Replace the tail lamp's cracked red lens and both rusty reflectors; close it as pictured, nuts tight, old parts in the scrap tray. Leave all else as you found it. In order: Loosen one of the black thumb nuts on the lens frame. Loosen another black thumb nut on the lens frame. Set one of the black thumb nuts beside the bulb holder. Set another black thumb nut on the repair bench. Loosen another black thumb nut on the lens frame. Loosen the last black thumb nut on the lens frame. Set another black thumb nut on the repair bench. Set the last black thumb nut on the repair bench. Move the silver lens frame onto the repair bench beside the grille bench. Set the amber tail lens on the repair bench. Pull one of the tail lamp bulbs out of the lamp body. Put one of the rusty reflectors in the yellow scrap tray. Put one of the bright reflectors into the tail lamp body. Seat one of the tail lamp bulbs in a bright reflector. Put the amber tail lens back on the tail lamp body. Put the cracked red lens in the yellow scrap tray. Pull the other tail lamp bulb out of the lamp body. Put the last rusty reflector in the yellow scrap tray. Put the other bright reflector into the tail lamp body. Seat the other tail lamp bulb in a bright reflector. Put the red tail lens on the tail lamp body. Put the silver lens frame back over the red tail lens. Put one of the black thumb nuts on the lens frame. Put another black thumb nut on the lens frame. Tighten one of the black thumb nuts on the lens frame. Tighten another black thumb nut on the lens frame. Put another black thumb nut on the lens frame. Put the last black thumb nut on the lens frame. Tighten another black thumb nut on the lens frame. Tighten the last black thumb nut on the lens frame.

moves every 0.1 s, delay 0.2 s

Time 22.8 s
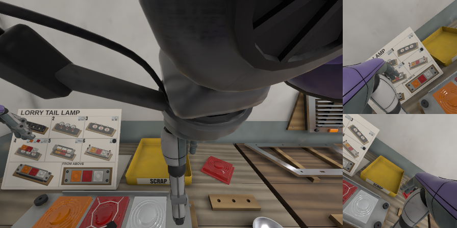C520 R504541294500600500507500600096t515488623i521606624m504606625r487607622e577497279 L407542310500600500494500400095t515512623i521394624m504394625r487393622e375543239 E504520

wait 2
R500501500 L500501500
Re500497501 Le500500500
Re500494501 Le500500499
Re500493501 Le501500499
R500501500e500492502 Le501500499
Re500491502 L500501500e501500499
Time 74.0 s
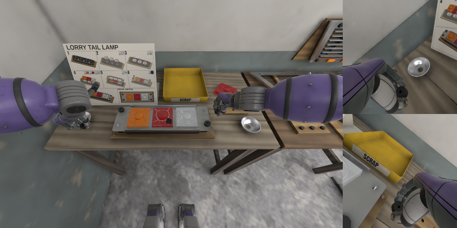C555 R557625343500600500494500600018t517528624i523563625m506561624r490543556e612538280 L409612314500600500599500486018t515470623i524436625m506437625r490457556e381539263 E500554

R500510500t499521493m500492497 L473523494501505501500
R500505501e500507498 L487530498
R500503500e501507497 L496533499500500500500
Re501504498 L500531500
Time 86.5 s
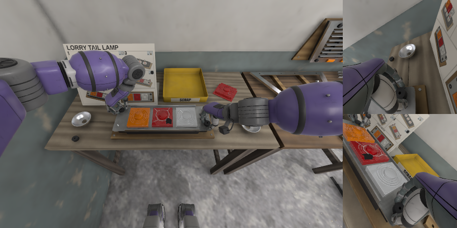C555 R539618323500600500456500590023t514525624i524563625m506565624r490543556e614536277 L440618342500600501589500545023t514473624i524435625m505435625r490457555e417547301 E500554

R499499500500551500500t501498500m500503501r500498507e472519531 L500499500500551500500t501504500r500502507
R498500499500558500500r500498506 L499501500500557499500t501501500r500502507
R499500500500559499500t500501500i500501500r500499505 L499500500500558499500r500501505
R500501500500558499500m501501500e454511536 L500499500500558500500
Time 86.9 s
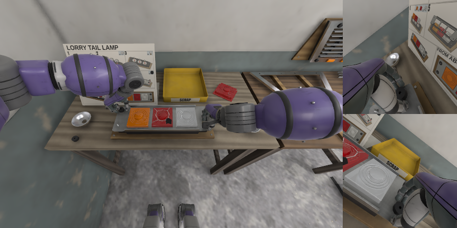C555 R539618323499600499506501600032t515522624i524569625m506569625r490541560e608544284 L440618342499600500600501494031t514477624i524430625m506430625r490459560e411543298 E500554

R500501500499557499500r500500502e452491536 L501499500500557500500
R500499500499557498500e454477533 L500500500500557499500r500500501
R500499500499557498500r500500501e458471527 L499500500500556499500m500499500
R500499500499556499500e465473519 L499500500500555499500
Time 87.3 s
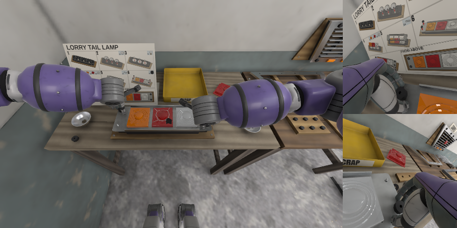C555 R539618323498600500581501559032t515523624i524570625m506570625r490540565e590548298 L441618342499600499559500419031t515477624i524430625m506430625r490460565e397537287 E500554

R500499501500553499500e475479512 L500500500500552498500i500499500
R500499501500540500500 L500499501501538498500
R500500501499525500500 L499499502501523499500
R501499501499516500500 L499499501500515499500
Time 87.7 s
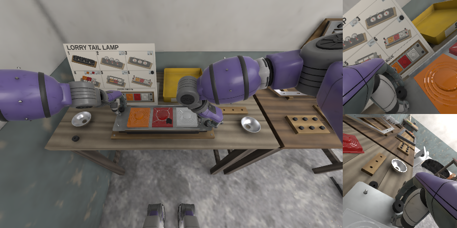C554 R539618323500600500598500482033t515523624i524570625m507571625r490540566e576538307 L441619341499600499481499402032t515477624i524430625m506429625r490460566e387533275 E500554

R500500500500513500500 L500500501500513499500e505486506
R500500500500514500500 L500500501500514499500
R500501500500514500500 L500500501500514500500
R501501500500513500500 L499501500499513500500e508487509
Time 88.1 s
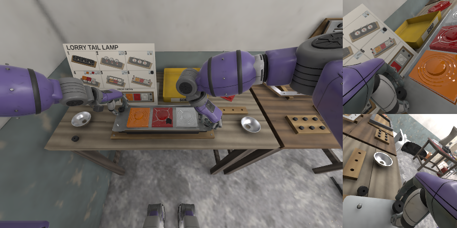C555 R539618323500600500588500453033t515523624i524570625m507571625r490540566e575539307 L441618341500600500454500411032t515477624i524429625m506429625r490460566e387528275 E500554

R500500500500513500500 L499499500500513500500e503496504
R499500500500515500500 L500500501500515501500
R500500500500518500500e503501499 L501500501500518501500
R500499501500519500500 L500499500500519499500e489532487
